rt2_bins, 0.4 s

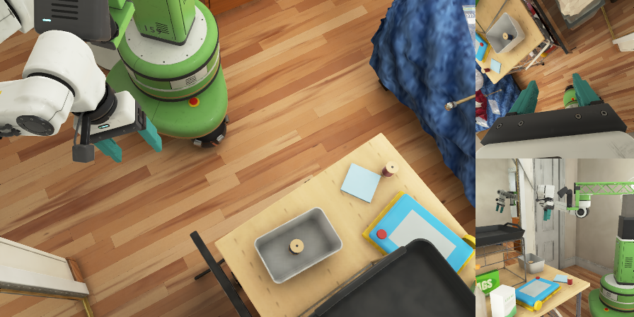R 612 304 1144, 8 31 -95, 44 -87 -24, 69. Camera 832 565 1864, -33 -10 -94, -29 96 0

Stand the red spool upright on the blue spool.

0 120 177 113 137 120 152 82
